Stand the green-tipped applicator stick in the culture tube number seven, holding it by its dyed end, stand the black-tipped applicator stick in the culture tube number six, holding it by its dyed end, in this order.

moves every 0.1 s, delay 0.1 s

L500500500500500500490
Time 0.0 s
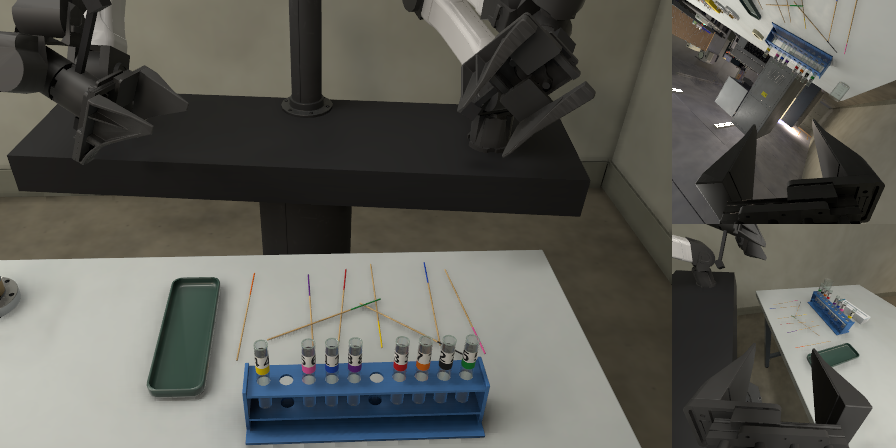C536 R446585432586536463465487407075 L541584413456517412573564476075

L497503498505502501500
L492507495512506502491
L482514489521513501500
L471523482528520498490
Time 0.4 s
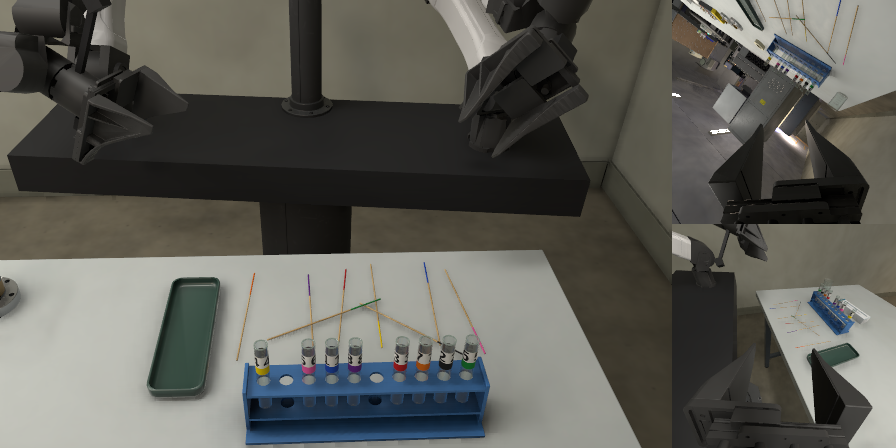C536 R446585432586536463465487407075 L539586412451526417571568479057

L463532476527526491500
L459538474520530483491
L458542476511533476500
L460543479502535472490
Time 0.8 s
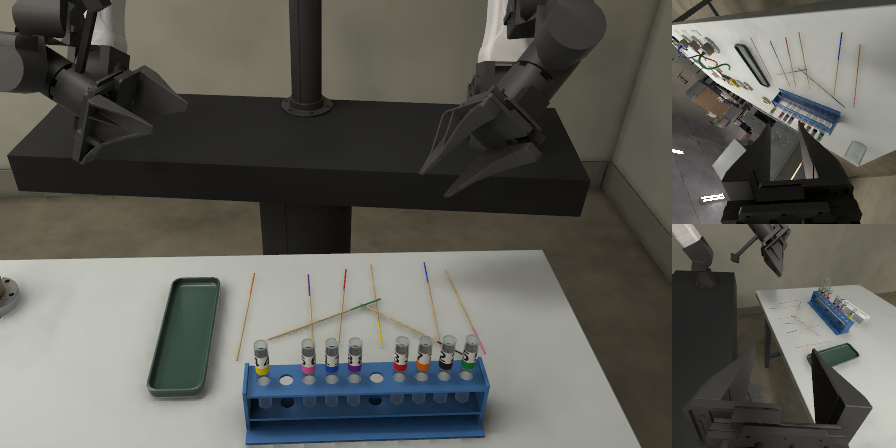C536 R446585432586536463465487407075 L524597401434556450573562473038

L464540482495535471500
L469538483491536471491
L475534486489535472500
L480530489489533474500
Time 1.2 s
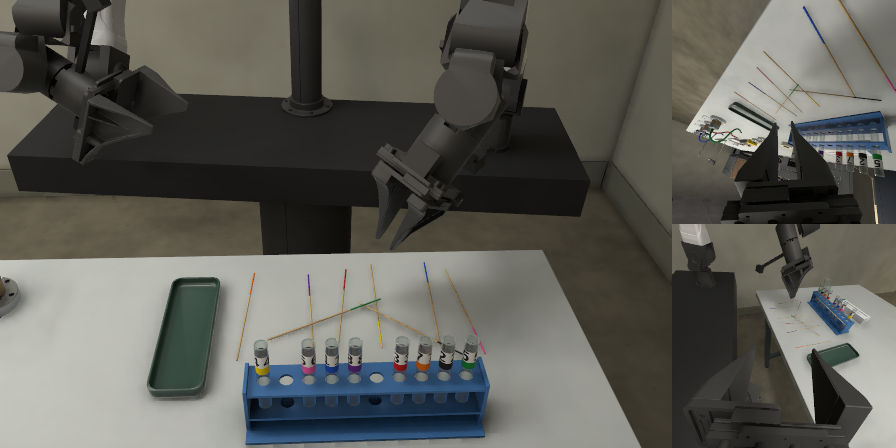C536 R446585432586536463465487407075 L509613392445580475566523429019

L486524492491527478500
L490519494494521483500
L494514497496514489500
L497510498498509493500
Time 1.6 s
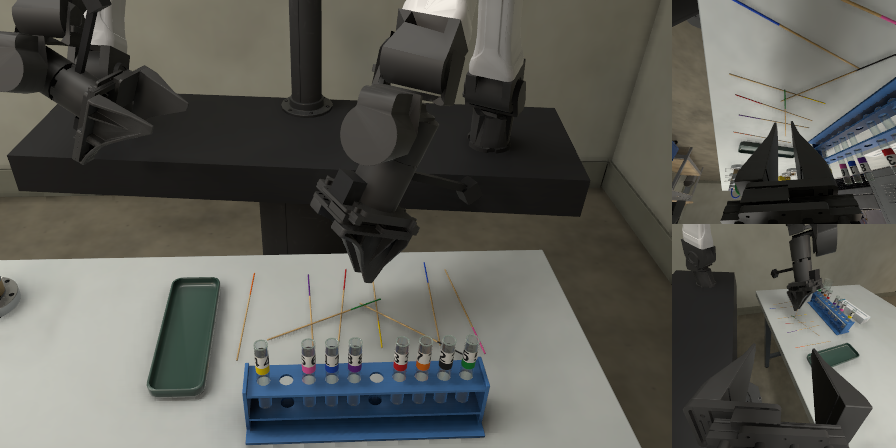C536 R446585432586536463465487407075 L505621390459589481545502411019

L499508499500505496500
L499506498
hold
hold
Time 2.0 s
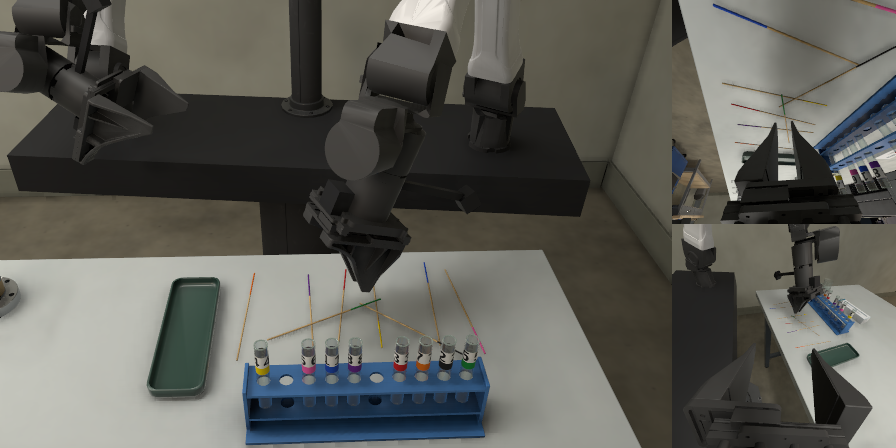C536 R446585432586536463465487407075 L504623389461590483541500409019

hold
L497510498500500501500
L495519497500499502500
L495522498500499502500
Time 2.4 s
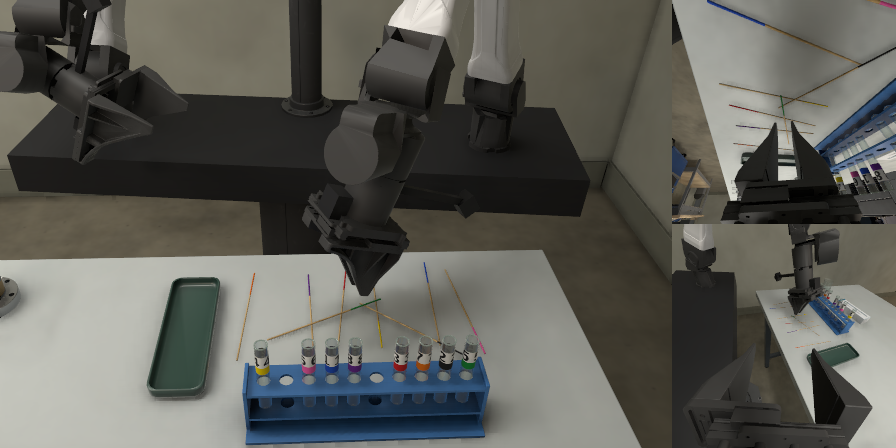C536 R446585432586536463465487407075 L503626389460590482542501409019

L498519499
L498515500
L499512501
hold
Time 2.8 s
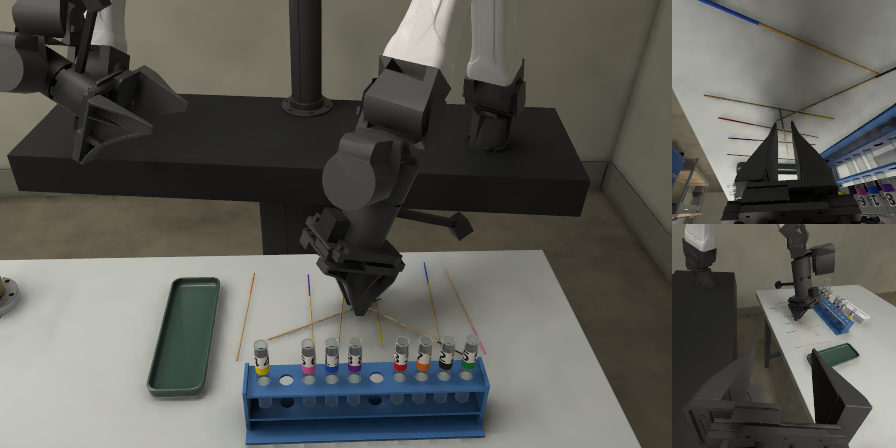C536 R446585432586536463465487407075 L503631388459589481542501409019

L500508502501499501481
hold
hold
hold
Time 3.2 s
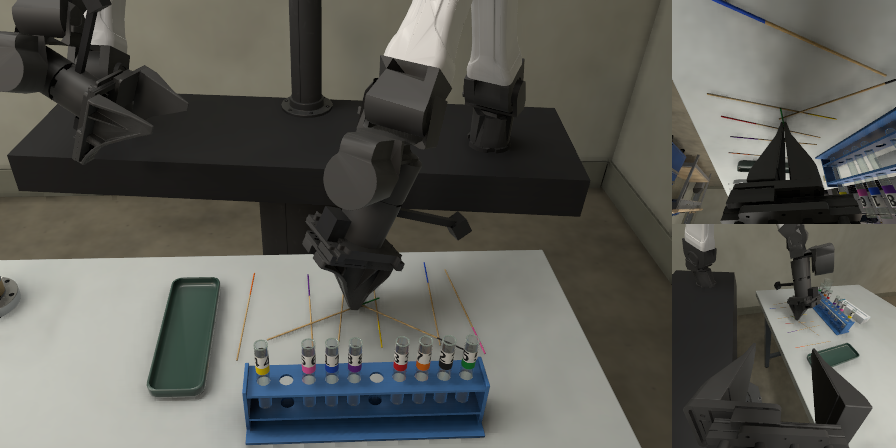C536 R446585432586536463465487407075 L502631388457588481543502410001

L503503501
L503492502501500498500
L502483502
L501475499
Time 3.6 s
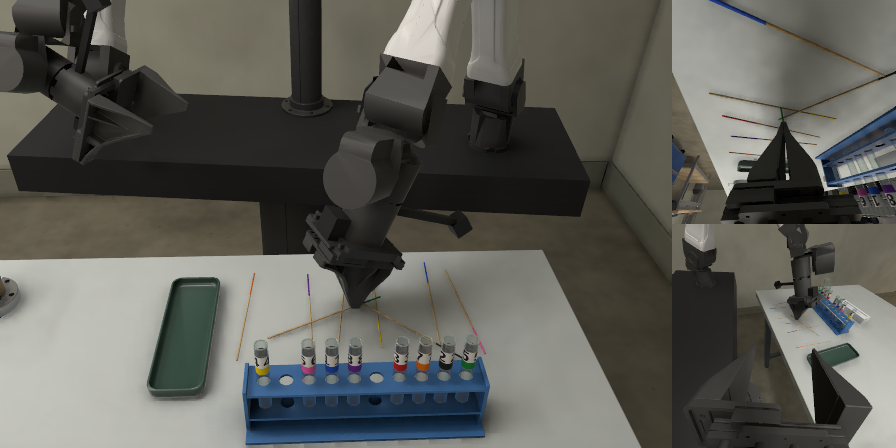C536 R446585432586536463465487407075 L503629389459590483543503410001

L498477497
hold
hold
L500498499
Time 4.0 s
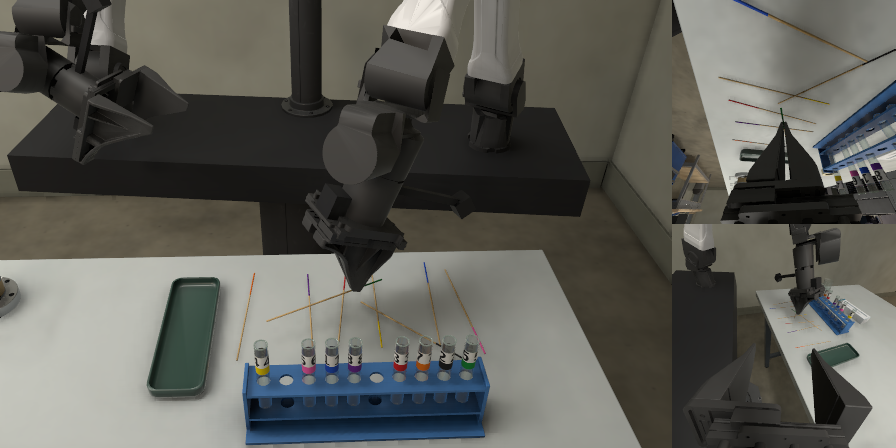C536 R446585432586536463465487407075 L503623389459589482543502410001

hold
L500493498497503498500
L501484495492507494500
L503470489485511487500
